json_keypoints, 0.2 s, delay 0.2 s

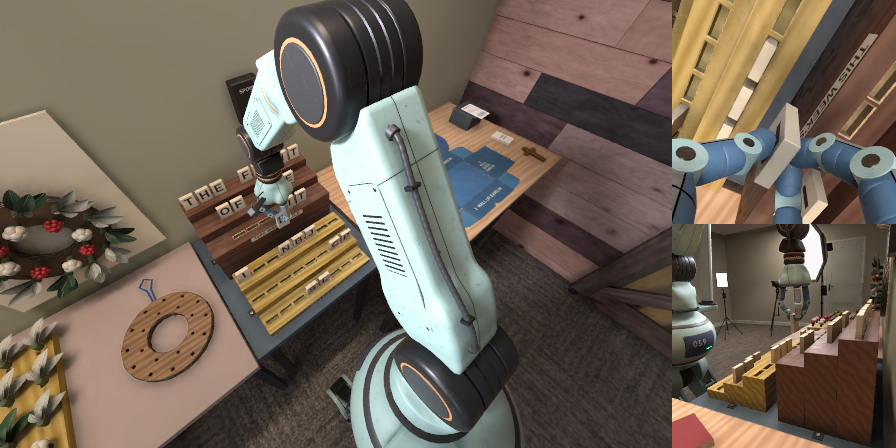R 487 -3 210, 0 0 -100, 100 0 0, 5, tips 0 -14 145, 5 7 142, -6 7 142. Base. Camera 29 164 790, 46 -37 -80, -63 -78 0
{"arm": {"points": [486.4, -3.7, 330.0, 474.2, -3.2, 209.9, 499.4, -3.2, 210.0], "thumb": [0.0, -14.0, 144.9], "index": [4.6, 7.2, 142.4], "middle": [-6.0, 7.1, 142.4]}, "base": [0.0, 0.0, 0.000]}

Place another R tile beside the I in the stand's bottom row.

{"arm": {"points": [548.6, -19.2, 320.9, 529.6, -19.0, 200.8, 569.5, -18.9, 201.1], "thumb": [0.0, 11.7, 128.4], "index": [-19.1, -11.0, 120.3], "middle": [17.9, -10.1, 120.4]}, "base": [0.0, 0.1, 0.000]}
